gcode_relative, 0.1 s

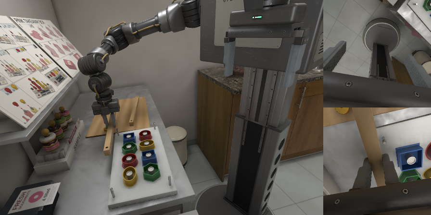R 474 -411 99, 0 0 -100, -89 46 0, 21. L 322 137 396, 0 0 -100, 0 -100 0, 110. Base. Camera 681 302 506, -52 -73 -44, -79 61 -8

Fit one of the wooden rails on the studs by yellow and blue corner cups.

T1 G91 G1 X7.7 Y22.2 Z0.0 A0.0 B0.0 C0.0 S0.0
